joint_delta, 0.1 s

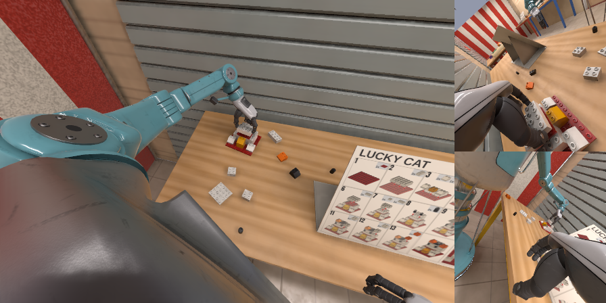R joints 3 57 -14 118 91 -63 -59, 343 -230 80, 3 17 -98, 17 97 17, 60, tips 15 10 125, 21 84 126, 4 85 125. L joints 55 44 -35 57 90 -81 -78, 544 363 89, 0 0 -100, -28 96 0, 40, tips 16 -9 124, 15 -83 125, 6 -45 63. Torso joints 299. Base. Head 45 52. Camera 125 53 587, 43 43 -79, 71 -71 0

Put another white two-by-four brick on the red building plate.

Rt500500500i500500500m500500500 L500490498480496507486485t501490500i500509499m500500500
